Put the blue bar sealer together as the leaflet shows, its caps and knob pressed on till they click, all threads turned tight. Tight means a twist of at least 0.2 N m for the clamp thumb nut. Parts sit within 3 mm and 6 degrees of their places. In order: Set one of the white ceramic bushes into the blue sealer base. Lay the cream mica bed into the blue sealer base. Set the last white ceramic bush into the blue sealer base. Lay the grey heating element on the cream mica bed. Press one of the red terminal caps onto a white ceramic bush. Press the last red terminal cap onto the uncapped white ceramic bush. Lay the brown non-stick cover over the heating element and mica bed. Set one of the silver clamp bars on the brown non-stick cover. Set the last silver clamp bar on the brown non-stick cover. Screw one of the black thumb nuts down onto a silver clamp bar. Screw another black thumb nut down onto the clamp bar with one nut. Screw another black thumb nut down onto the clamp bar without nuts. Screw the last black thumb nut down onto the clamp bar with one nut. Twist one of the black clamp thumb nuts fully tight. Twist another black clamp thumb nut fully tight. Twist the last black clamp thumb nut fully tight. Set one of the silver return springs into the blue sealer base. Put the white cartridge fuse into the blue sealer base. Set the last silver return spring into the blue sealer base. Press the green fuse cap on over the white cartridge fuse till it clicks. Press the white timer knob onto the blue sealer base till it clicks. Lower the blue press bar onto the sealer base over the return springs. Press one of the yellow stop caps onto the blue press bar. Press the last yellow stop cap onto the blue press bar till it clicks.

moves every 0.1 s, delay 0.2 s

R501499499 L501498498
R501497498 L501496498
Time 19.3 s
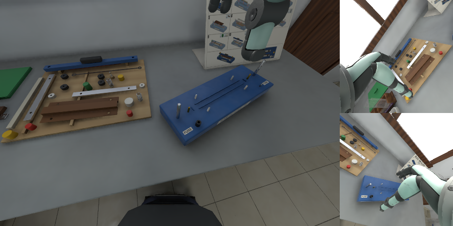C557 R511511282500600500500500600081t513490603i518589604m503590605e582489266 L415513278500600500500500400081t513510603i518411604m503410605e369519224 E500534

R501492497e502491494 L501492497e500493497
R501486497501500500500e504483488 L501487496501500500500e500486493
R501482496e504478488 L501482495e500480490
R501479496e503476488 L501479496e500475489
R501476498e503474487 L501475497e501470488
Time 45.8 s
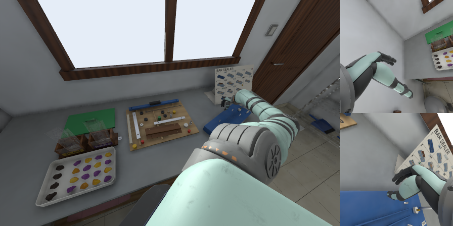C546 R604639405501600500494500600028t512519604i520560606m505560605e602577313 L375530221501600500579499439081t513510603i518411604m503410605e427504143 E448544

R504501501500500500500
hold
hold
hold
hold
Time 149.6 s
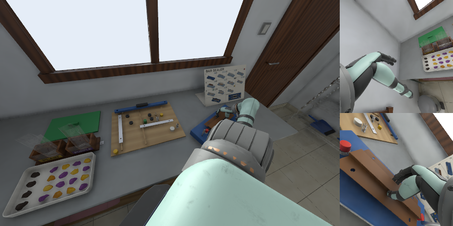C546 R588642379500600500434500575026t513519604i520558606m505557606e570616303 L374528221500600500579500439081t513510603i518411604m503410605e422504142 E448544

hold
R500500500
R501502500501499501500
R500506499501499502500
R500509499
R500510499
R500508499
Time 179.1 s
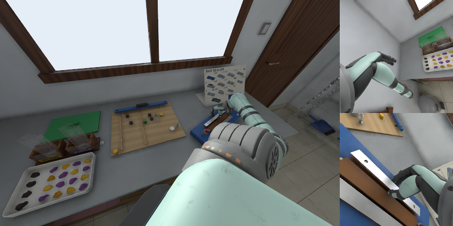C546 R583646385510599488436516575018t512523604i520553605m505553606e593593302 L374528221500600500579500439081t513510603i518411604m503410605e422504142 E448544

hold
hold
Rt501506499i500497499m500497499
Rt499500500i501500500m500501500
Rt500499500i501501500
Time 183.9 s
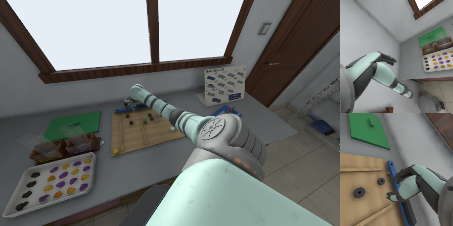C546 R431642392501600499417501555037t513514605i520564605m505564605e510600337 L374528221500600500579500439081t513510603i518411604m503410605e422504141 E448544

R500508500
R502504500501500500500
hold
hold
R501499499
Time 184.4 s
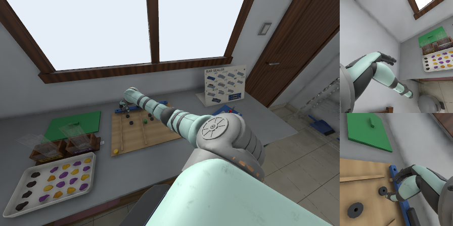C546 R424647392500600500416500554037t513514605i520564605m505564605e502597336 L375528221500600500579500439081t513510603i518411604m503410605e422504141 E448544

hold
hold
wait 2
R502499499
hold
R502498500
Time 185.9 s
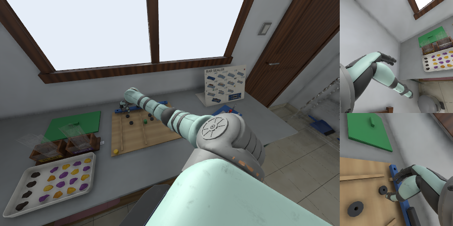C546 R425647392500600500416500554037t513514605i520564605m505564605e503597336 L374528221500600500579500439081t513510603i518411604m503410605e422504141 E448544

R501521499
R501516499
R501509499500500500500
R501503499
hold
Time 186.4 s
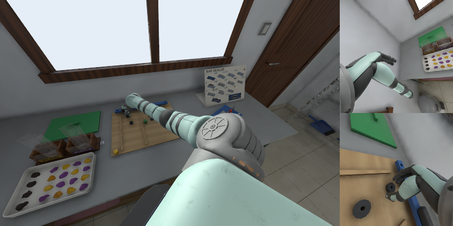C546 R425657391500600500416500554037t513514605i520564605m505564605e500598334 L374528221500600500579500439081t513510603i518411604m503410605e422504141 E448544

hold
Rt500505500i500495500m500495500
hold
Rt500505500i500495500
Rt500505500i500495500m500495500
Rt500504500i500495500m500495500
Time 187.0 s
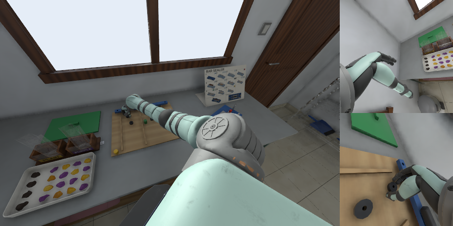C546 R425658391500600500416500554031t513517605i520561605m505561605e500598334 L374528221500600500579500439081t513510603i518411604m503410605e422504141 E448544

Rt500505500i500495500m500495500
Rt500502500i500494500m500495500
Rt500503499i500498499m500499499
Rt500508498i500497499m500498499
Ri500499499
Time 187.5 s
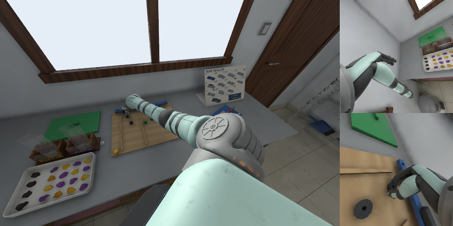C546 R425658391500600500416500554022t513521605i520555606m505555606e500598334 L374528221500600500579500439081t513510603i518411604m503410605e422504141 E448544

R501495499t501509498i499497499m500497499
R501489499i499496499
R507482499500501500500
R519476497500504500500
R533479494500507500500
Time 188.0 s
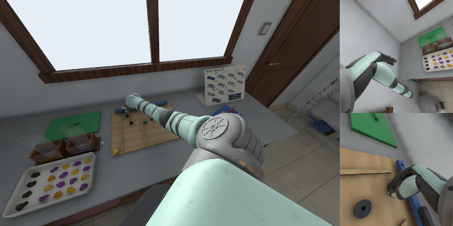C546 R425656391500600500416500554021t513522604i520555605m506555605e501598334 L374528221500600500579500439081t513510603i518411604m503410605e423504141 E448544

R545487492500509500500
R552492491499510500500
R554494491499511500500
R554494492500511500500
R553495492500511500500e542512485
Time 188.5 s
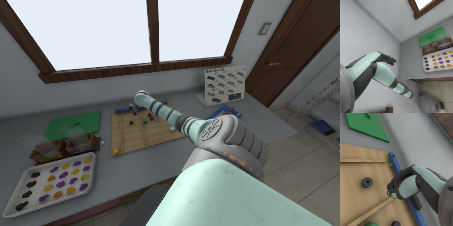C546 R444647388500600500424500565021t513522604i520555605m506555605e523608333 L375528221500600500579500439081t513510603i518411604m503410605e422504141 E448544

R553495491499511500500
R553495491499512500500
R553494491499512499500
R554494491499511499500
R554495491500511499500
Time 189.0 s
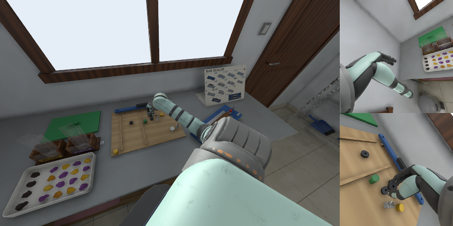C546 R473644384499600501440499580021t513522604i520555605m506555605e548613324 L374528221500600500579500439081t513510603i518411604m503410605e422504141 E448544

R553495491500511500500
R553495492499511500500
R553494491499511499500
R553494491500512499500
R553495491500512500500
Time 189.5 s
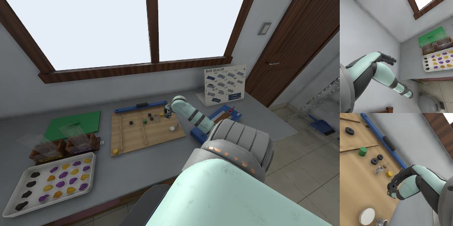C546 R502642380499600500458500591021t513522604i520555605m506555605e569612313 L374528221500600500579500439081t513510603i518411604m503410605e422504142 E448544

R554495491500511500500
R553494492500511499500e523491471
R552494492500511499500
R552495491500511500500
R552494491499511500500
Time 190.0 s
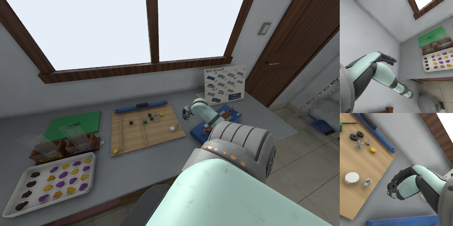C546 R531639375499600500478499598021t513522604i520555605m506555605e584607297 L374528221500600500579500439081t513510603i518411604m503410605e422504142 E448544

R552494492499511499500
R548498492500511499500
R539504493500509500500
R526507496500506499500
R511509499
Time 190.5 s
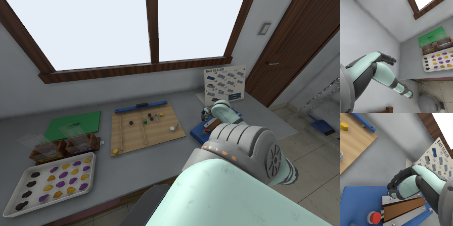C546 R559637371499600500499500600021t513522604i520555605m506555605e594600282 L374528221500600500579500439081t513510603i518411604m503410605e422504142 E448544

R502507500
R499504500
hold
hold
hold
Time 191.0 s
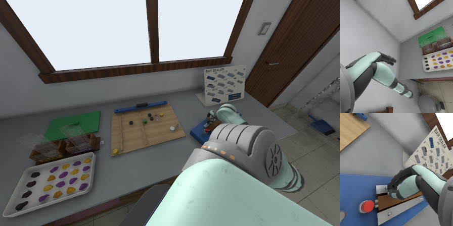C546 R567641370500600500505500600021t513522604i520555605m506555605e594600278 L374528221500600500579500439081t513510603i518411604m503410605e422504142 E448544

hold
hold
R498499500
hold
R499499500
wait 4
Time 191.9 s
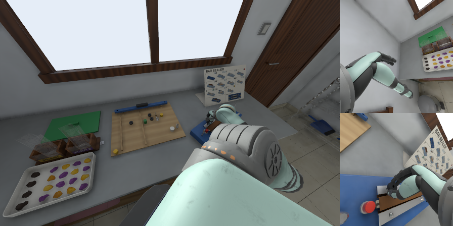C546 R566641370500600500504500600021t513522604i520555605m506555605e594601279 L374528221500600500579500439081t513510603i518411604m503410605e422504142 E448544

hold
R500502500
R500506501
R500507501
R500507500501504500500
R500505500500523501500e477526499
R500501500500543501500t501506499e458541507
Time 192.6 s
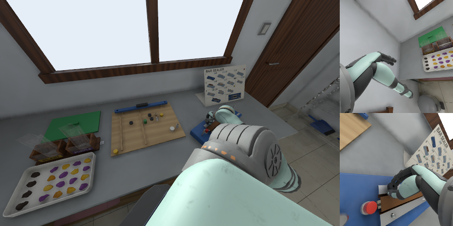C546 R566644370500600500505500600020t513522604i520555605m506555605e593602279 L374528221500600500579500439081t513510603i518411604m503410605e422504142 E448544

R500500501500552500500t501507499
R500500501499550499500
R499500500499531499500t502508498
R499500500499511499500
R501500500500503499500
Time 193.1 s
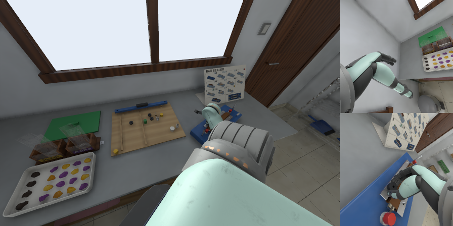C546 R566645370499600500573501568021t512522605i520554605m506555605e571620284 L374528221500600500579500439081t513510603i518411604m503410605e422504142 E448544

hold
hold
R500500500t502506499i500498499
R501500499t500502500i500499500m500499500
R505501494t500499500i500501500m500501500
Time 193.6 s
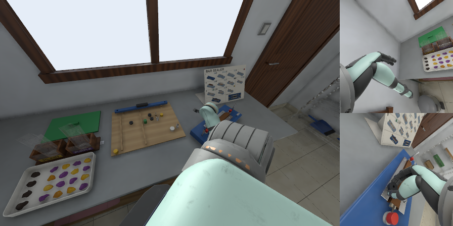C546 R566645370500600501576500564021t513522604i520554605m506555605e566623286 L374528221500600500579500439081t513510603i518411604m503410605e422504142 E448544

R510501490t500498500
R513500494t500497500i499501500m500503500
R511499503t500497500i499501500m500503500
R497499517t499497500i500503500m500504500
R481498525t498499500e489502528
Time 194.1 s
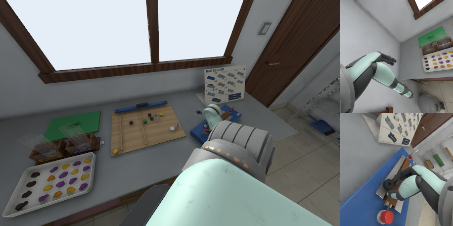C546 R570645368500600500576500564025t515519605i520556605m506556605e568622282 L374528221500600500579500439081t513510603i518411604m503410605e422504142 E448544

R474498514t503503500m500503501
R478499494t504505499m500501500
R499499476t502503500i500501500
R521498469t501502500
R528499484i500501500e520491483
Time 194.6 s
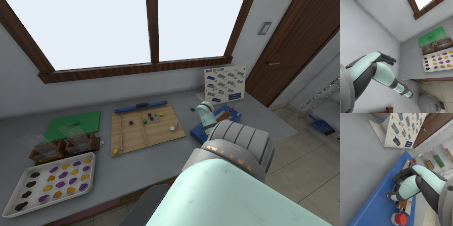C546 R562645371500600501576500565032t512517604i520559605m506562605e563623287 L374528221500600500579500439081t513510603i518411604m503410605e422504141 E448544

R522499505
R506498520499501499500i499497499m497499500
R484499526i500499500m498501501
R475499514m500501501
R478499495t505506499
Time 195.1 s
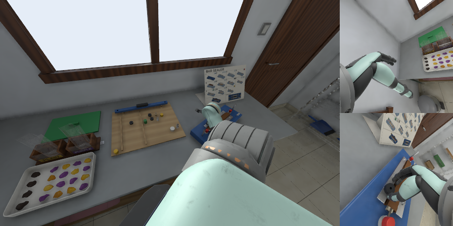C546 R568645372500600500576500565035t508513605i520560605m505559605e568621286 L374528221500600500579500439081t513510603i518411604m503410605e422504142 E448544

R499499477t502502500m500501500e504501477
R520498469e519494468
R528499484
R522499506i498494499m499495499
R506498520i499496499m498500500
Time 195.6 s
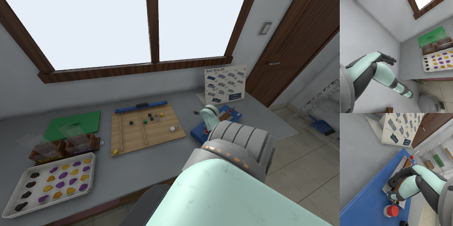C546 R567645366499600501576500565034t513518604i522566606m507563606e567622280 L374528221500600500579500439081t513510603i518411604m503410605e422504141 E448544

R487498525i500499500m497502500
R476499513m499501500
R479500494t503506499i500501500m500501500e489506497
R499499477t501502500e505501477
R521498470t500501500e517495468
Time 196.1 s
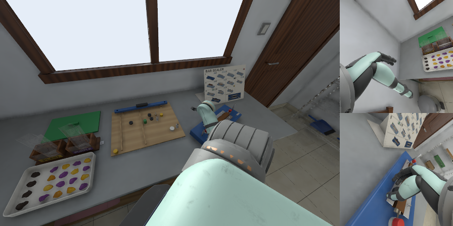C546 R562645373500600500576500565031t513517605i520560605m505560605e563623290 L374528221500600500579500439081t513510603i518411604m503410605e422504142 E448544

R528499484e518492482
R522499505i498494500m499495499e512493505
R506498520e499499523
R487498526i500499500m498502501e486504530
R476499514e482506517
